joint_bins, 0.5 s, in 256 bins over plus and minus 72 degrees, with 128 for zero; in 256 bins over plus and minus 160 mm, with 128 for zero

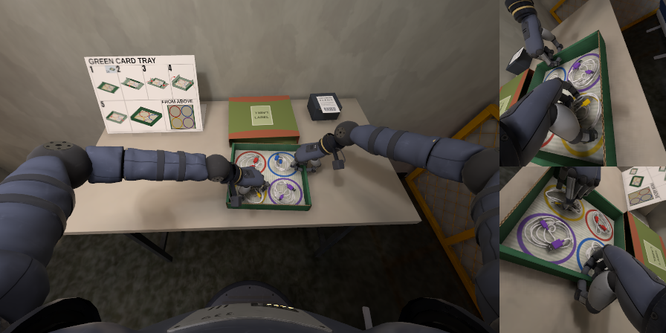R joints 70 41 -101 73 112 -43 -59, 559 -201 823, -2 -10 -99, 25 96 -10, 2, tips 17 34 106, 19 57 108, 7 45 63, -10 43 56, -22 42 51. L joints 69 27 -107 94 58 -30 14, 465 -12 818, 0 0 -100, -38 92 0, 40, tips 15 -7 125, 16 -80 117, 6 -44 65, -10 -41 58, -21 -41 53. Torso joints 759. Base. Head 0 54. Camera 123 0 1461, 58 0 -81, 0 -100 0

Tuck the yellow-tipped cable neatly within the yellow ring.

128 128 128 128 128 128 128 0 128 128 128 128 128 128 128 128 128 128 128 128 128 128 128 128 128 128 128 128 128 128 123 128 131 128 127 124 130 128 128 132 128 129 131 127 129 131 128 128 128 128 128 128
